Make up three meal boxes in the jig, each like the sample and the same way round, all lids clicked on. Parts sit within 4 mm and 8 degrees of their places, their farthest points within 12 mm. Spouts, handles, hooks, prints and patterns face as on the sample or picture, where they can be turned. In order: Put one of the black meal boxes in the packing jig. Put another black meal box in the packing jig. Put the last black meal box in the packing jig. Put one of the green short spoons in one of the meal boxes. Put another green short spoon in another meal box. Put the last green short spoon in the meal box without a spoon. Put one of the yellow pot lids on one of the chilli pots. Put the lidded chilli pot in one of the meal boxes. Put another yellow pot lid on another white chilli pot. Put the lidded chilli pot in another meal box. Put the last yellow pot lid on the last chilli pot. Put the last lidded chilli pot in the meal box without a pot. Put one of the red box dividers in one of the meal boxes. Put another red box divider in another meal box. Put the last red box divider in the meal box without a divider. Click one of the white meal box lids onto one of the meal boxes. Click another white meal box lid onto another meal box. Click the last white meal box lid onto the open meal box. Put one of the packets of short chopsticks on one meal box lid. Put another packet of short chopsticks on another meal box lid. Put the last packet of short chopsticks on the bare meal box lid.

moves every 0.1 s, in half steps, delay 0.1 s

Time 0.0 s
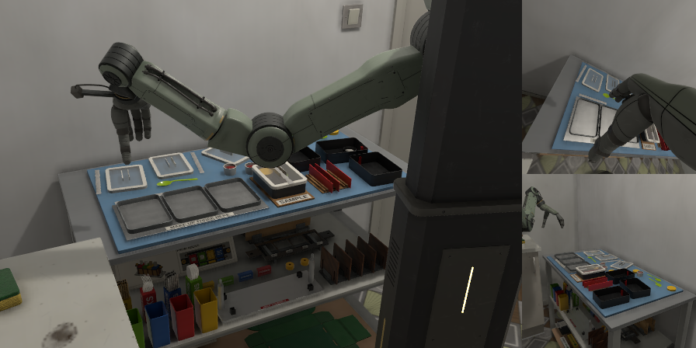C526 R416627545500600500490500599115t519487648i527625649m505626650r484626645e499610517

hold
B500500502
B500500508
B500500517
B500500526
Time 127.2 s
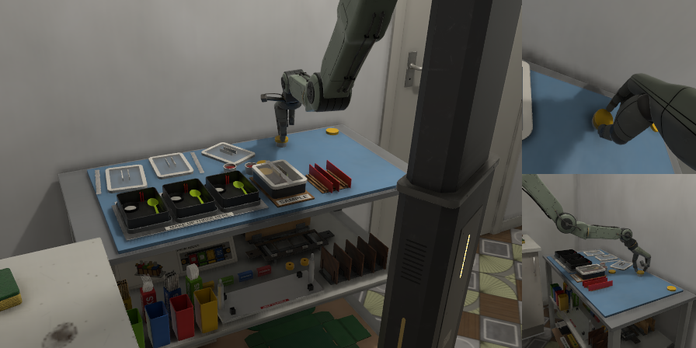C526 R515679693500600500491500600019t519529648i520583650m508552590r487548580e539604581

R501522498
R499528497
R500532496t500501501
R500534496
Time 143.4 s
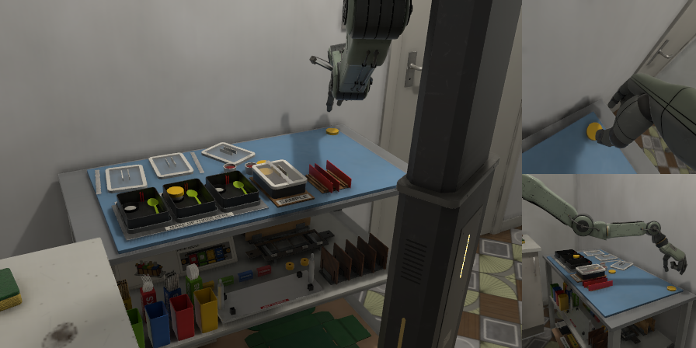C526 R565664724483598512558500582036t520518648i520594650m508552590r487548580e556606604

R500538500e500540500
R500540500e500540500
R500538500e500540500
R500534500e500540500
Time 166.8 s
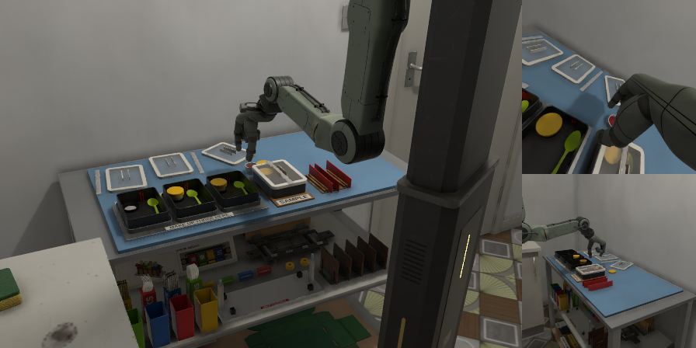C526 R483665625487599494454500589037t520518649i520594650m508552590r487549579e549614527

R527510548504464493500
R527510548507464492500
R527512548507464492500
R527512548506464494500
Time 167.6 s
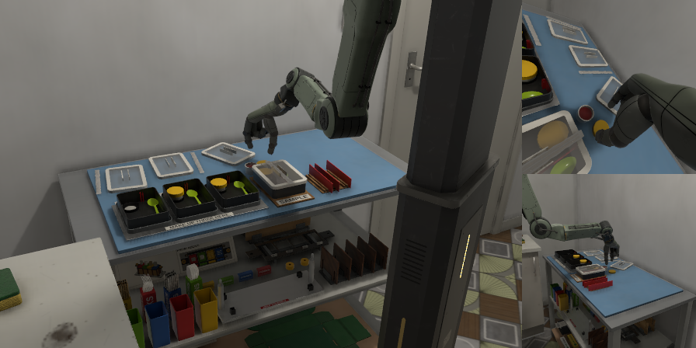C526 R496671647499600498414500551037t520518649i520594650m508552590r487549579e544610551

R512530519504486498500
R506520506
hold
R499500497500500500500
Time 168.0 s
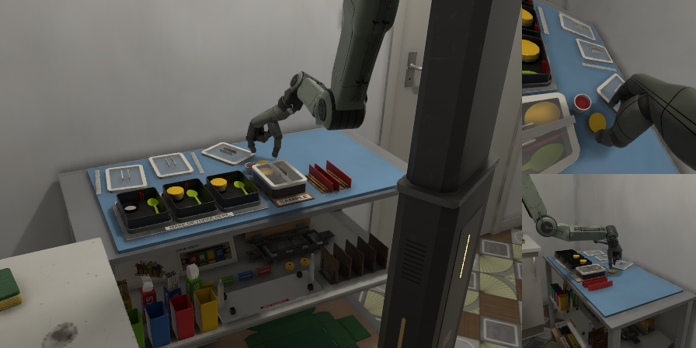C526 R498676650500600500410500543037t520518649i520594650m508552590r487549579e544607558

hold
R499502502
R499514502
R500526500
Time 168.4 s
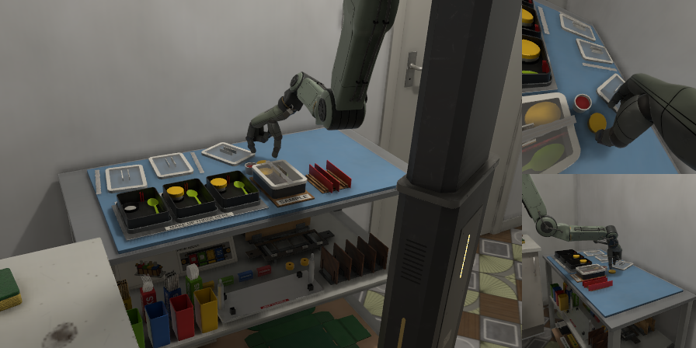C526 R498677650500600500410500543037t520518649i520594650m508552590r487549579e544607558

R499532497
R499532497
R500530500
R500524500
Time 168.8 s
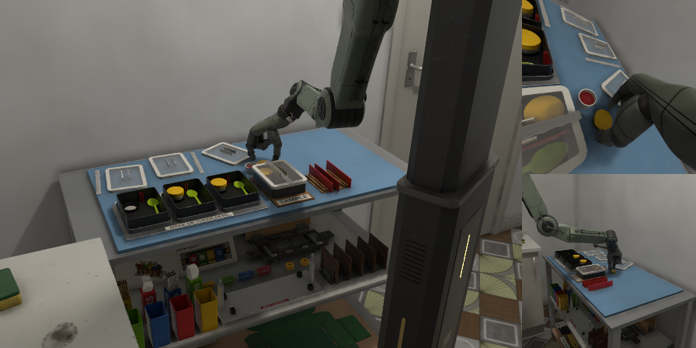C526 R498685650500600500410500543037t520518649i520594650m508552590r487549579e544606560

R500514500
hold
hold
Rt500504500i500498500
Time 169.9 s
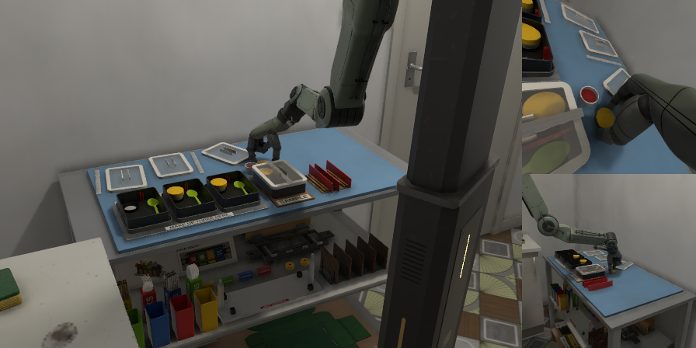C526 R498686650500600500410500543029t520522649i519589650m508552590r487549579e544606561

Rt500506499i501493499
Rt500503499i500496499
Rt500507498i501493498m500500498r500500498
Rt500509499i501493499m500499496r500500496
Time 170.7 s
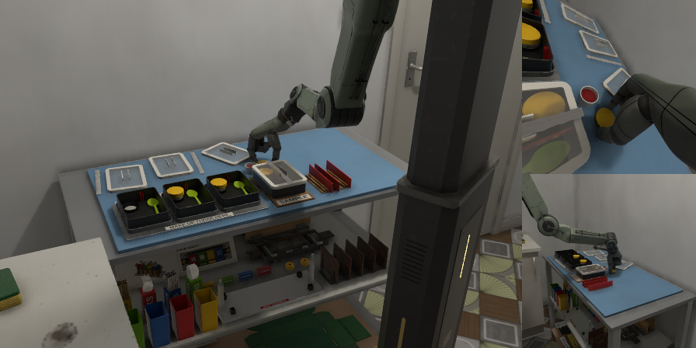C526 R498686650500600500410500543027t520524649i520587650m508552585r487549574e544606561

Rm500500496r500501497
R501500498
R500484500
R498464499500498500500t501507499m500501498r500501498
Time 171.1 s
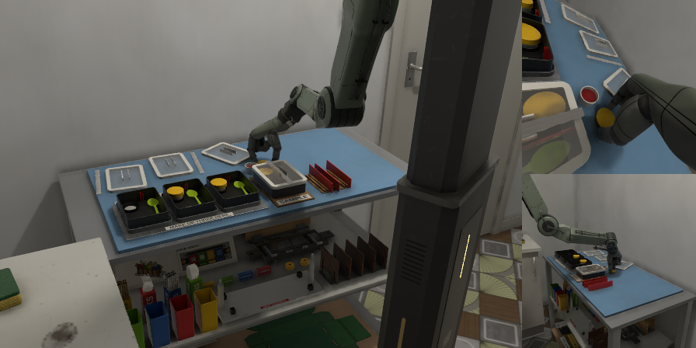C526 R498686650500600500410500543026t519524649i520587650m508552580r487550571e544606560

R497444498500490500500
R494438494498480499500
R490450494500472500500
R486472492500466500500
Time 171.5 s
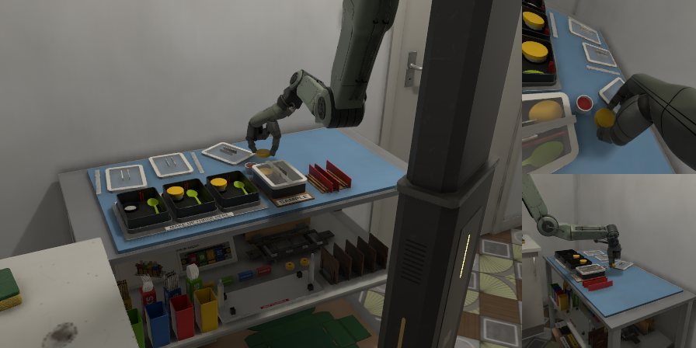C526 R497674649500600500406500533027t520524649i520587650m508553579r487550570e544607560

R486482492498464499500
R486484492497464501500
R486486492499464502500
R486488492500464500500
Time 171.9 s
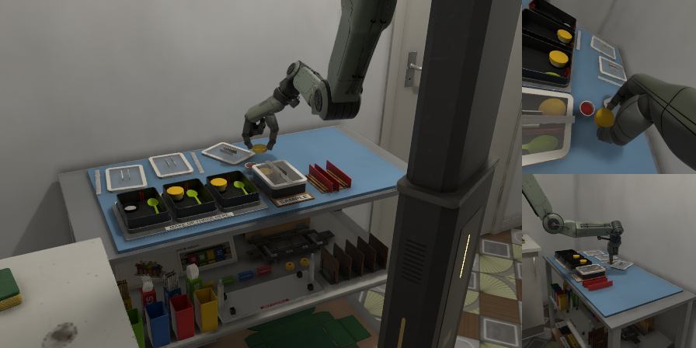C526 R494670648500600500400500506027t520524649i520587650m508553579r487550570e542604566

R486492492498464499500
R486498492497466501500
R490510494499474502500
R495520497500482500500
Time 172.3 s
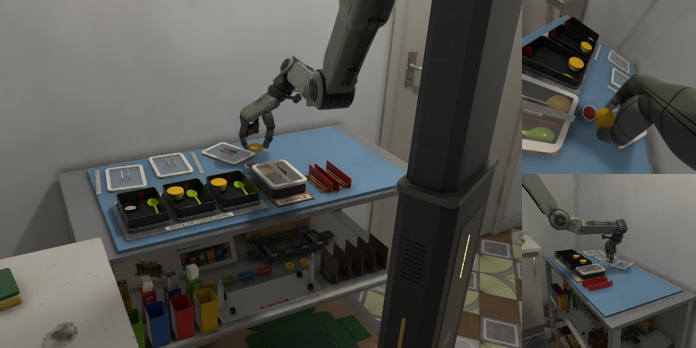C526 R491669646499600500402499480027t520524649i520587650m508553579r487550570e540599574

R498514496
R499504497
R501500498500500500500
R500500500
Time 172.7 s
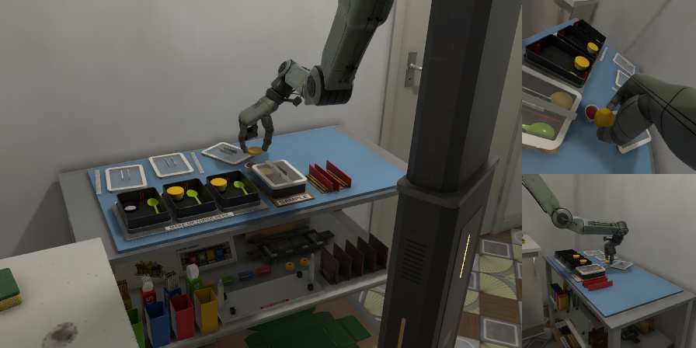C526 R491671645499600500403499474027t520524649i520587650m508553579r487550570e538598576

hold
R498502499
R494510487
R490520473
R487524467
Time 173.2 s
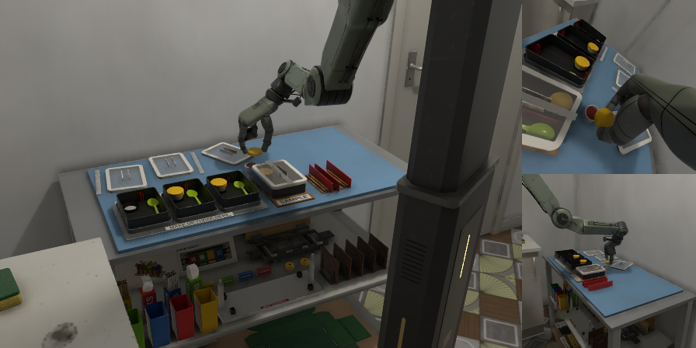C526 R490673643500600500403499474027t520524649i520587650m508553579r487550570e538599574

R488526470502500501500
R492524482
R497520494
R498518499
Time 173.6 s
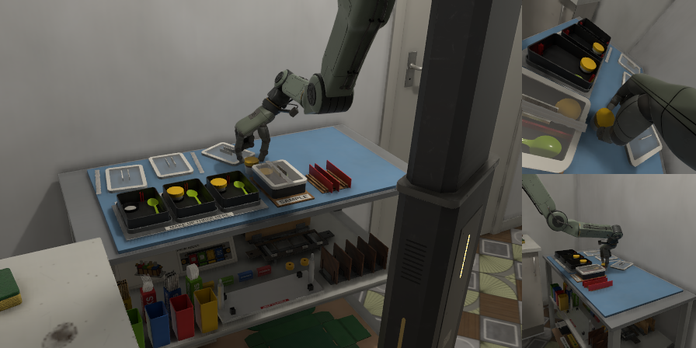C526 R488678638499600500403499474027t520524649i520587650m508553579r487550570e538601570

R500516500
R500508500
hold
hold
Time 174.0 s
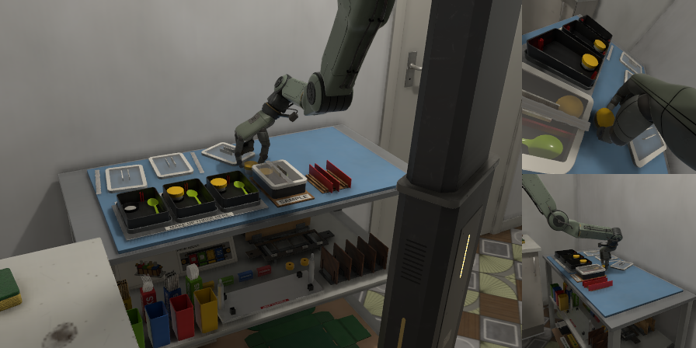C526 R488681638499600500403499474027t520524649i520587650m508553579r487550570e538601571

Rt501504500i500497500
Rt500499500i500499500
Ri500501500
Rt500499500
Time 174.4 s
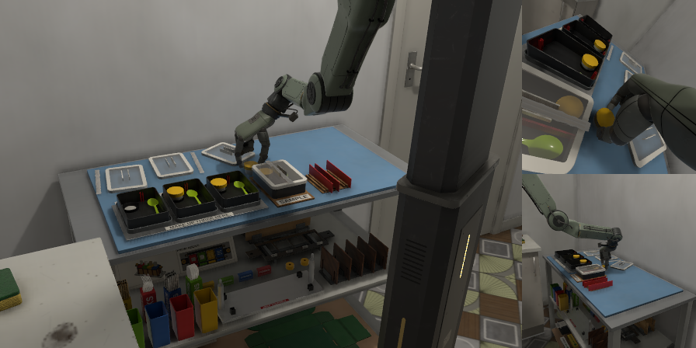C526 R488681638499600500403499474028t520523649i520587650m508553579r487550570e538601571

Rt500499500i500501500
Ri500501500
Rt500497500i500503500
Rt500498500
Rt500499500m500499504r500499503
Rm500500507r500499506
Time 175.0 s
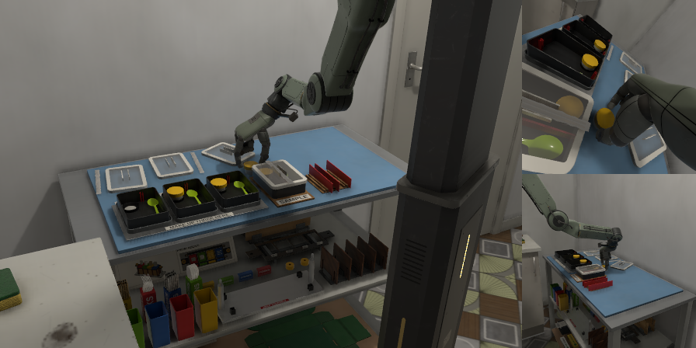C526 R488681638499600500403499474033t520520649i520591650m508553579r487550570e538601571

Rt500501500m500500507r500499507
Rm500500506r500499506
R500494500m500500504r500499504
R501484503
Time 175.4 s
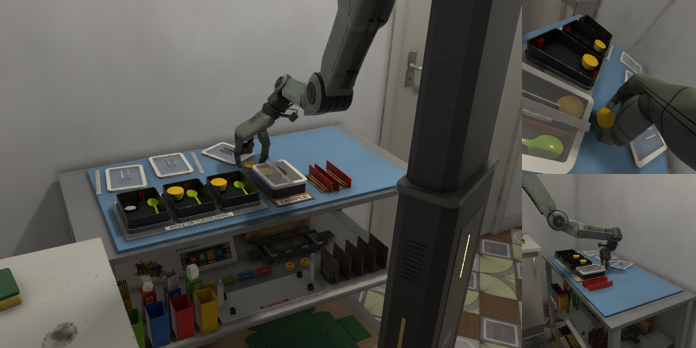C526 R488681638499600500403499474032t520521649i520591650m508552587r487549577e538601571

R501484503499500497500t500504500i500495500m499500502r500500502
R500492500t500505500i500494500
Rt500505500i500494500m500500501
R500500500t500505500i500495500
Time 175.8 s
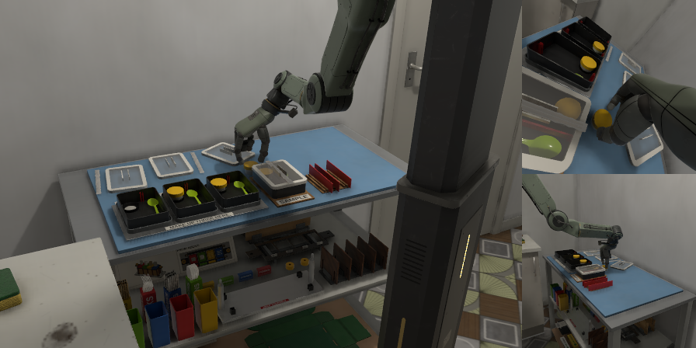C526 R488678638500600500403500474025t520525649i520586650m508552589r487548580e538601571

Rt499500500i500497500
Rt500505499i501493499m500500499r500500499
Rt500502500i500499500m499500500r500499500
Rr500499500
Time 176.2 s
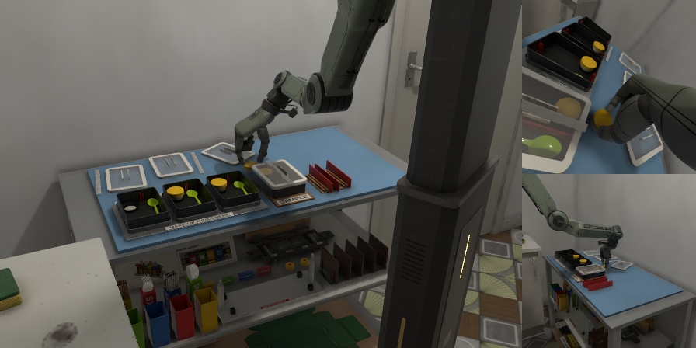C526 R488678638500600500403500474019t520528649i520581650m508552589r487549580e538601571

Rm500500501r500500501
Rr500501500
R500504500
R500512500
R500516500
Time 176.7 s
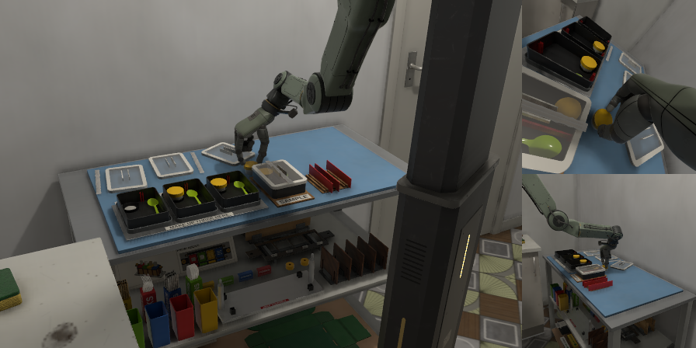C526 R488679638500600500403500474019t520529649i520583650m508552590r487549580e538601571

R501520498
R501526498
R501530498i499501500
R501534498t499501500
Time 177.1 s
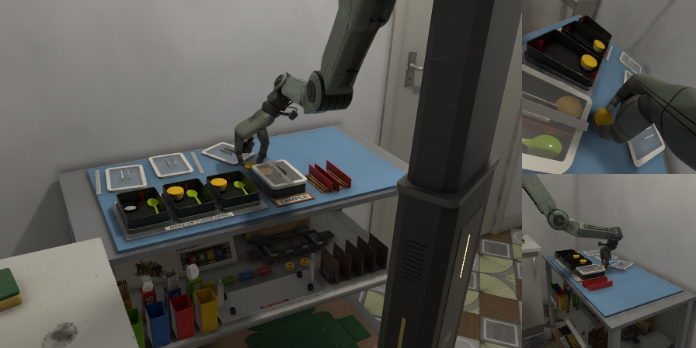C526 R488680639500600500403500474020t520528649i520583650m508552590r487549580e538600572

Ri499501500
R501526498t499502500
R501514498t499503500i500498500m500500499
R501504498t500506499i501494499m500500497r500500497
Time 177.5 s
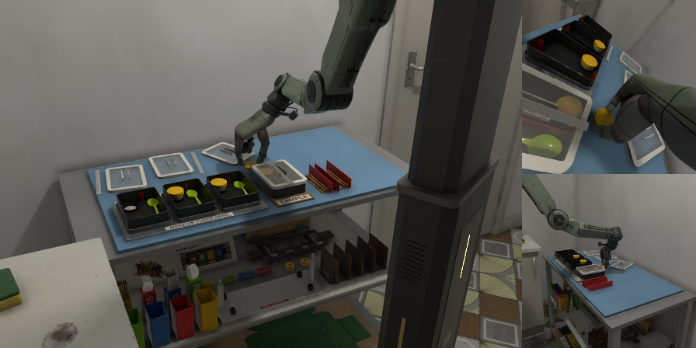C526 R488680639500600500403500474020t520528649i520583650m508552590r487549580e538600572

R501494498m500499496r500500496
R501490498t500504499i500496499r500500497
R500492500t500497500i500503500m500500501r500500501
R500496500t500489501i499512501r500500503
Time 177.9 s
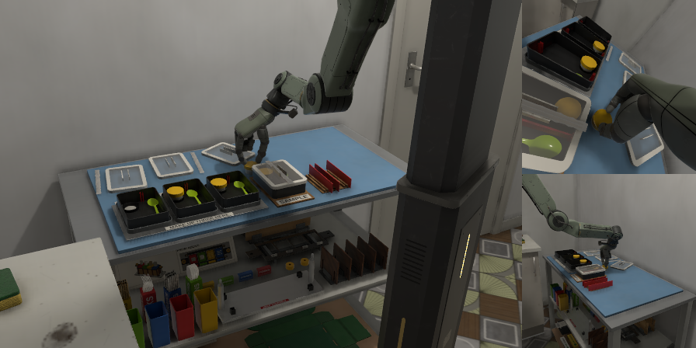C526 R488678638500600500403500474013t520533648i521579649m508552586r487549576e538601571

Rt500487501i499513501m500500503
Rm500500502r500500502
hold
hold
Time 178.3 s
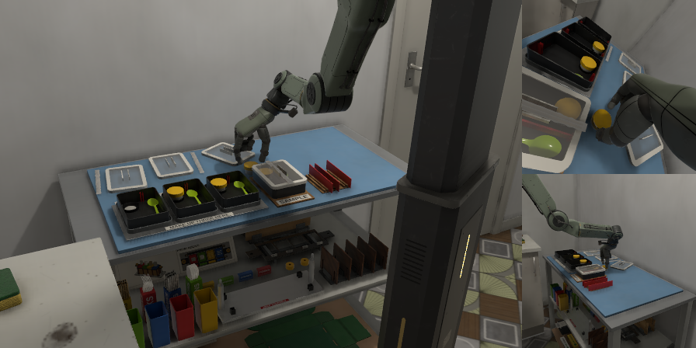C526 R488678639500600500403500474033t520520649i519592650m508552589r487549580e538601571

hold
hold
hold
R501504503494508499500
R500508507488518497500
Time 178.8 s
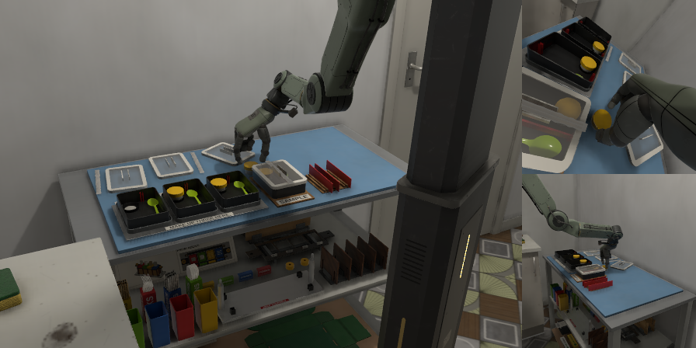C526 R488678639500600500403500474034t520519649i519592650m508552590r487549580e538601571

R499510509483522497500
R500512512480526498500
R500512512482526499500
R501510510482526499500
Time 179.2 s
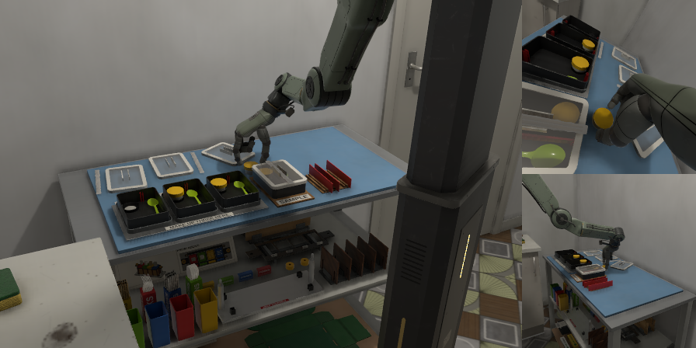C526 R488680640501599487400500490034t520519649i519592650m508552590r487549580e537598576

R502510508484524500500
R502508508487518502500
R501504505493510500500
hold
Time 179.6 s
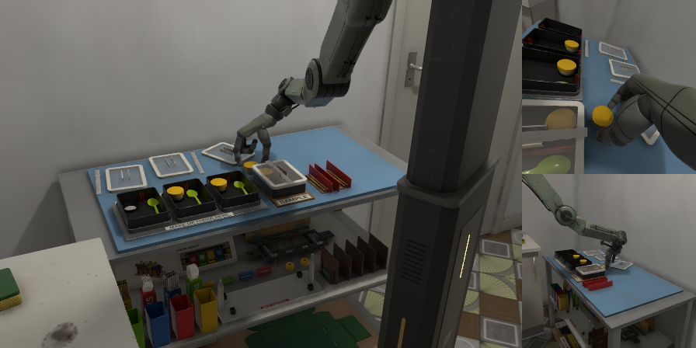C526 R488682641498597475400500508034t520519649i519592650m508552590r487549580e538594582

R500500500500500500500
Rt500504500i500498500
Rt500507500i500495500
hold
Rt500505500i500495500
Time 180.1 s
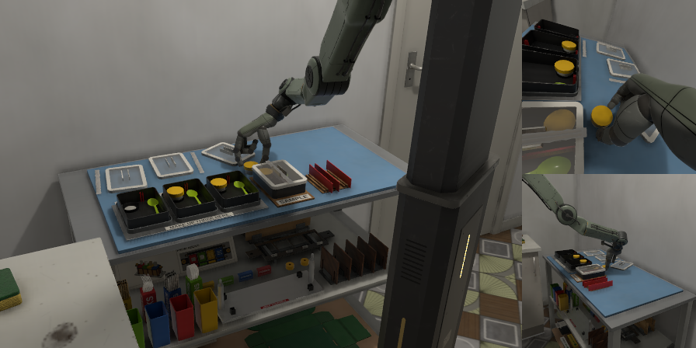C526 R488683642498597474400500509030t520522649i519590650m508552590r487549580e538593582

Rt499504500i500495500
Rt499499500i500495500
Rt500502499i500498499
Rt501507499i501494499m500500497r500500497
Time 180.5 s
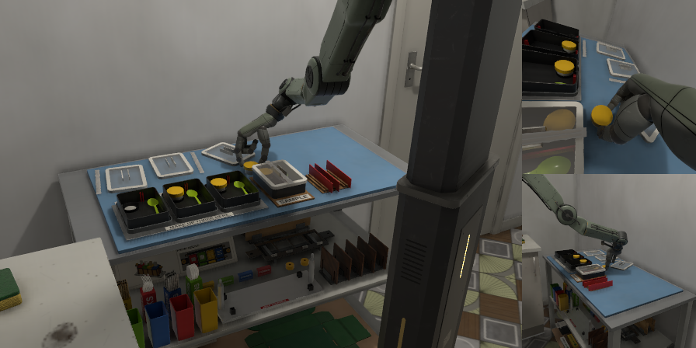C526 R488683642498597474400500509024t519526649i519586650m508552590r487549580e538594582

Rt501512498i501492498m500499496r500500496
hold
Ri501490498m500500496r500500497
Rm500500496r500500497
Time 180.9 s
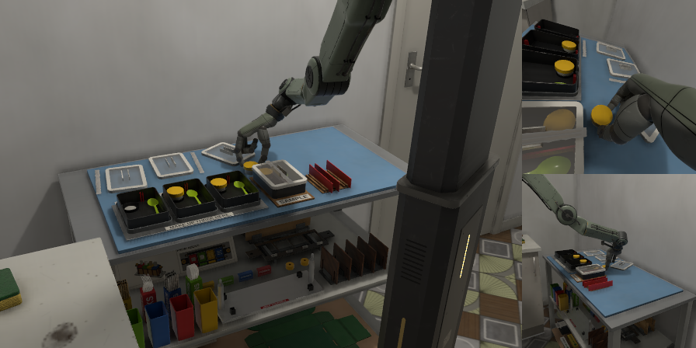C526 R488683642498597474400500509022t520528649i520586650m508551586r487549576e538594582

Rm500500496r500500497
Rt501510498m500500496r500500497
Rm500500496r500501497
R498496499
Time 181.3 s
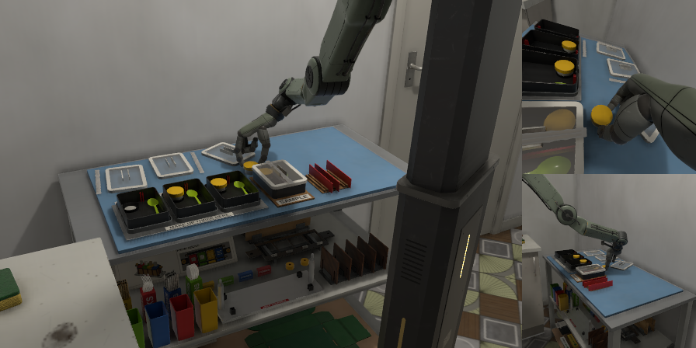C526 R488683642498597474400500509022t520528649i520585649m508551580r487549572e538594582

R498480499m500501497r500501497
R498460499
R493446492500504500500
R487438486500508500500m500502499r500501498
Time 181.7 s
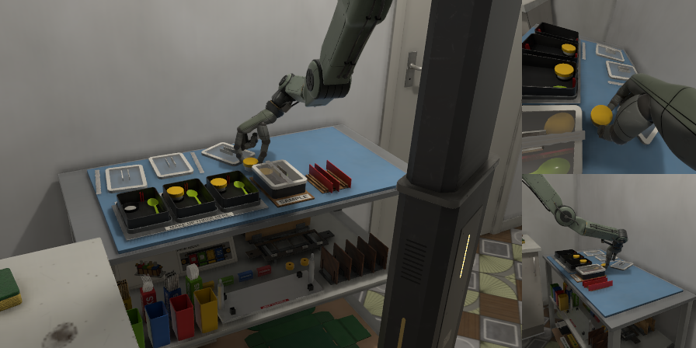C526 R488678642498597474400500509022t520528648i520586650m508552577r487550569e538596579

R473446475500516500500
R451464460497528501500
R440482449497536501500
R435490444500536500500
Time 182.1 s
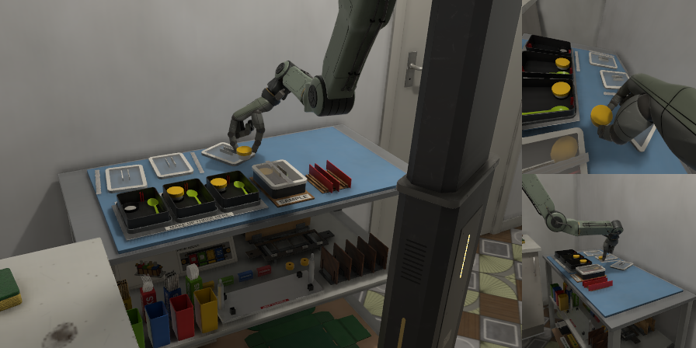C526 R482667636495597475402500522023t520528648i520586650m508554576r487551567e539603567

R436494442500536500500
R437494445499538502500
R439494446501538503500
R439494446501536503500
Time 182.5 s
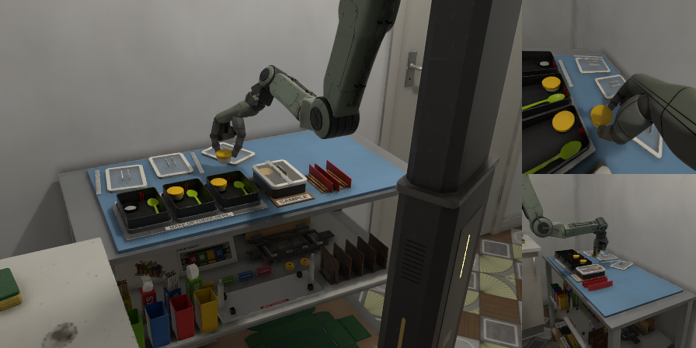C526 R467665624488597477413501549023t520528648i520586650m508554576r487551567e539610549

R437494445499536502500
R437494445499538502500
R437494445500536500500
R439496446500536500500
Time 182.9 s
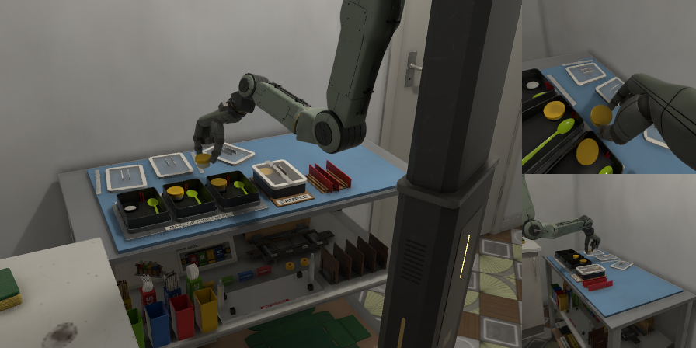C526 R453664612482597482430500571023t520528648i520586650m508554576r487551567e540612536

R440494449499536502500
R441494450499534502500
R441494450500534500500
R440494449500534500500
